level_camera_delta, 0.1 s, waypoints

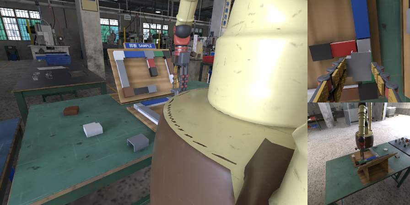R 139 210 805, 1 100 0, -47 0 88, 53. Base. Camera 307, 1 36 93, 100 -2 0

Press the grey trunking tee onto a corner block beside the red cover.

R463513491499489501491 B500501500
